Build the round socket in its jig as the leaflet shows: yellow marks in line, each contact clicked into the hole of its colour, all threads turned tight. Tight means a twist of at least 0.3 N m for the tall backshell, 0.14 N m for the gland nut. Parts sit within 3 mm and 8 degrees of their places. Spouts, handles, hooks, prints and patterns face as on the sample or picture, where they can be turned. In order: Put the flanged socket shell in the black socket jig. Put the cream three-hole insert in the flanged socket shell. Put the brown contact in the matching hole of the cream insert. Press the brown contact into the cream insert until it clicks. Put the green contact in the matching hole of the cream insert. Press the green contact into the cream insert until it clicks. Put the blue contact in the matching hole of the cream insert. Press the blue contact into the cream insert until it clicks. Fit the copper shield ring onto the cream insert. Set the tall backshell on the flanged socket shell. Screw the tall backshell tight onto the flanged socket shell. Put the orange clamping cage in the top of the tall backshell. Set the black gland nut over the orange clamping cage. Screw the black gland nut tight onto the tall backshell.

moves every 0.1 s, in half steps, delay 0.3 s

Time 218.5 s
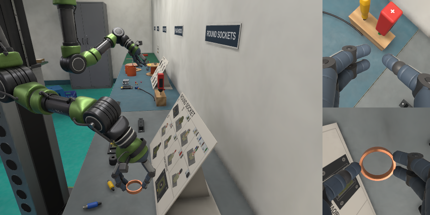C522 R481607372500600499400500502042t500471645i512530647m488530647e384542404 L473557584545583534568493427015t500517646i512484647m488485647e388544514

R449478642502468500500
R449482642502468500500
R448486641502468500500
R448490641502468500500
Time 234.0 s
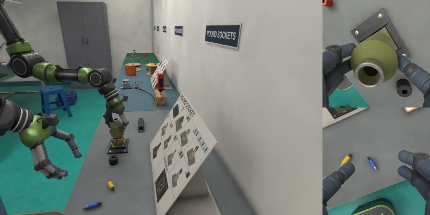C522 R441585360556582495482507402058t500462645i512537647m488537647e325544374 L452607454495598519584515447050t500533645i512466646m488466646e357538472

L498520499
L498516499t500477494i500521495m500520495
L498510499
hold
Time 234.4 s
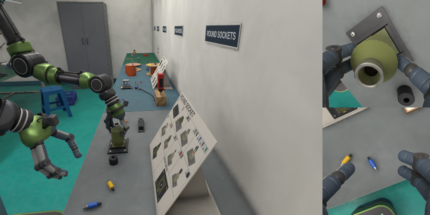C522 R441585360556582495482507402058t500462645i512537647m488537647e325543374 L452613454495598519584515447050t500533645i512466646m488466646e358538472

hold
L497500500
hold
hold
L497500500499522502500
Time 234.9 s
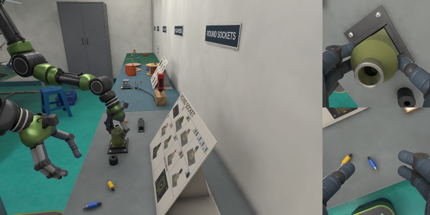C522 R441585360556582495482507402058t500462645i512537647m488537647e325543374 L453614454496598519584514447050t500533645i512466646m488466646e358538471

L496500499499546502500
L494500501500580500500
R497498500 L493500500500606500500
L494500501500622500500
L494500501500630500500
L494500501498632499500
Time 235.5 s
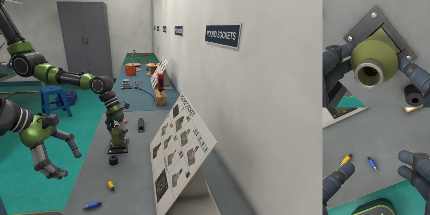C522 R441585360556582495482507402058t500462645i512537647m488537647e325544374 L452614454499598520572515432050t500533645i512466646m488466646e358538472

L496500502498632499500
L496500502499632502500
L498500503500632500500
L498500503500632500500
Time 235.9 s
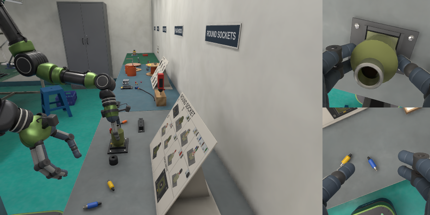C522 R441585360556582495482507402058t500462645i512537647m488537647e324543374 L452614454512598517513515402050t500533645i512466646m488466646e360537474

L498500506500632500500
L498500506502632501500
L501500506502632501500
L501500506502632501500
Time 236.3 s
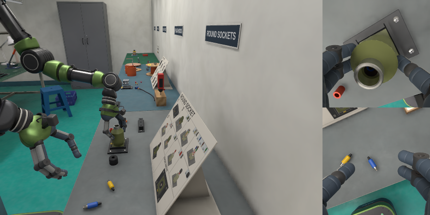C522 R441585360556582495482507402058t500462645i512537647m488537647e324543374 L452615454520598504445515418050t500533645i512466646m488466646e367534475

L502500504502630501500
L502500504503616500500
L502500504503594500500
L500500503503562500500
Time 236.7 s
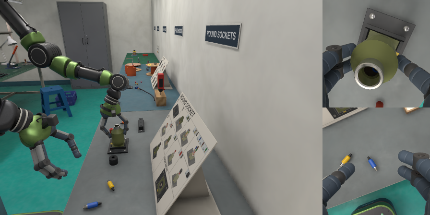C522 R441585360556582495482507402058t500462645i512537647m488537647e324543374 L451615455517598488403515483050t500533645i512467646m488467646e381525473

hold
L500500500501514498500
hold
hold
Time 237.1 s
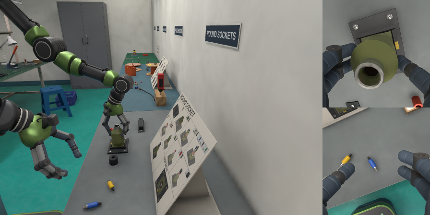C522 R441585360556582495482507402058t500462645i512537647m488537647e324543374 L451615455509598482405514528050t500533645i512467646m488467646e385521471

hold
L497498500500500500500
hold
hold
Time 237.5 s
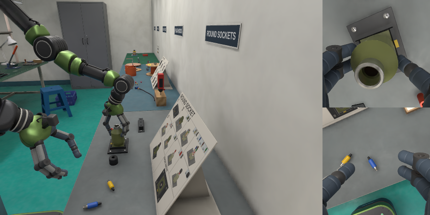C522 R441585360556582495482507402058t500462645i512537647m488537647e324543374 L451615455508598482407514534050t500533645i512467646m488467646e386521470

hold
L500500500501498498500t500486498i500512498m500512498
L500502500501496498500t500498500i500502500m500502500
Lt500501500i500499500m500499500
L500502500501494498500t500502500i500497500m500497500
L498502499502476497500t500503500i500496500m500496500
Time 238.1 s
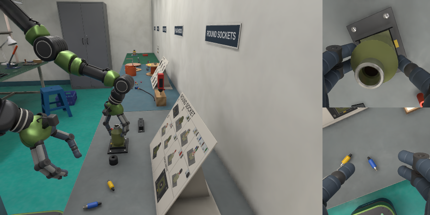C522 R441585360556582495482507402058t500462645i512537647m488537647e324543374 L452615455508598482407514534050t500534645i512467646m488467646e386521470

L498500499502450497500t500505500i500494500m500494500
L497500498504414498500t500506500
L497496498504386498500
L494498498506370499500t500502500
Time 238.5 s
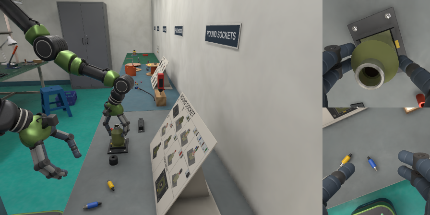C522 R441585360556582495482507402058t500462645i512537647m488537647e324544374 L452615455510598483405514527057t500537645i512463646m488463646e385522471

L495498497506362499500
L495498497506358502500
L498498496505358503500
L498498496505358503500
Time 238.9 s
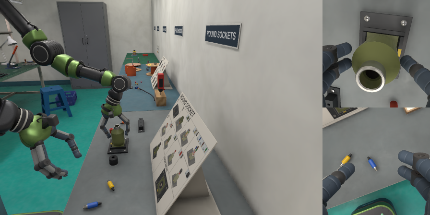C522 R441585360556582495482507402058t500462645i512537647m488537647e324543374 L452615454518598495406516469066t500542645i512459646m488459646e377528473

L501498496504358505500
L500498497502358504500
L500498497501358506500
L500498500501358506500
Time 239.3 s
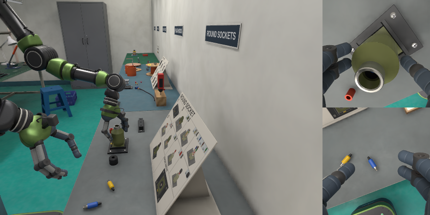C522 R441585360556582495482507402058t500462645i512537647m488537647e324543374 L452615454515598511446517418066t500542645i512459646m488459646e371531473

L503498500499358504500
L503498500499358504500
L503498500497360505500
L502498501496378502500
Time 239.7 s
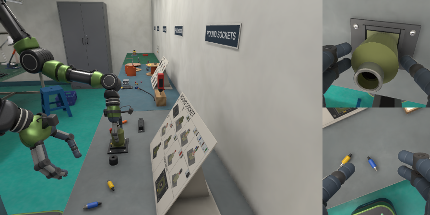C522 R441585360556582495482507402058t500462645i512537647m488537647e324543374 L452615454500598519519519404066t500542645i512459646m488459646e366534473

L502498501496400502500
L500498500497436500500
hold
L498500499500486500500
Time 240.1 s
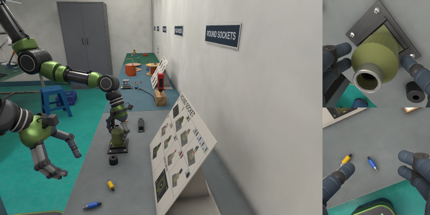C522 R441585360556582495482507402058t500462645i512537647m488537647e324543374 L453615455483598511583520449066t500542645i512459646m488459646e365535472

L497500500
hold
hold
hold
